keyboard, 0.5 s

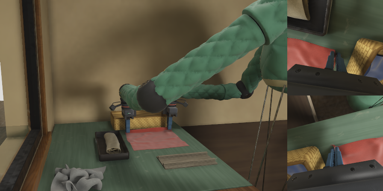R 145 448 1466, -3 100 -1, 23 0 -97, 3. L -83 450 1413, 1 100 -1, -22 1 97, 9. Base. Camera 467, 0 18 98, 100 -1 0

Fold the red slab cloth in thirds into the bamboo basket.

R> a1 z11 L> z5
